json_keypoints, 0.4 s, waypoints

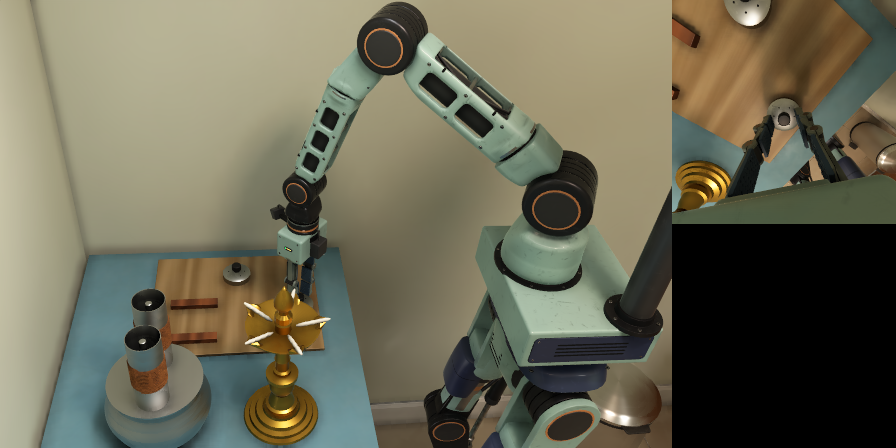R 422 -216 55, 0 0 -100, -62 -78 0, 38. Base. Camera 511 828 1053, -12 -78 -61, -99 10 6
{"arm": {"points": [421.7, -215.8, 175.0, 440.4, -192.9, 55.1, 404.2, -238.6, 54.9]}, "base": [0.0, 0.0, 0.000]}

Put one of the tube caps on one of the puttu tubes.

{"arm": {"points": [421.6, -215.8, 173.4, 431.4, -204.3, 53.4, 413.2, -227.3, 53.3]}, "base": [0.0, -0.1, 0.000]}
